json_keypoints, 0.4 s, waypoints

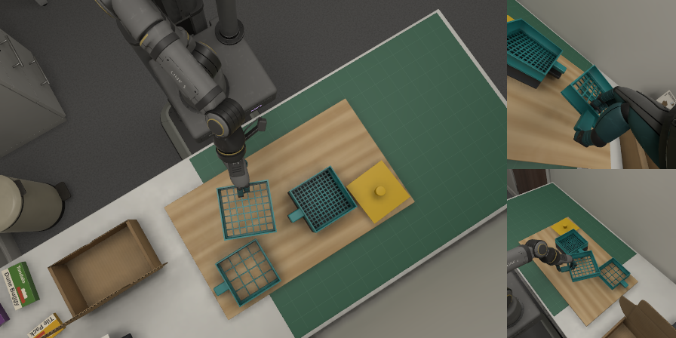R 358 -44 151, -2 -1 -100, 93 -36 -2, 36, tips 13 12 104, 18 61 105, 4 61 106. Base. Camera 464 -72 1045, -12 7 -99, 52 86 0
{"arm": {"points": [360.9, -43.3, 270.8, 332.0, -34.3, 151.4, 384.0, -54.6, 150.3], "thumb": [12.8, 12.4, 104.3], "index": [17.5, 60.6, 105.3], "middle": [3.7, 60.9, 105.6]}, "base": [0.0, 0.0, 0.000]}

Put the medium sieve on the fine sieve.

{"arm": {"points": [376.2, -31.0, 287.0, 353.6, -37.6, 167.5, 394.2, -32.7, 166.6], "thumb": [13.6, 30.0, 101.4], "index": [17.0, 48.8, 102.6], "middle": [3.2, 54.4, 104.0]}, "base": [0.1, 0.0, 0.000]}
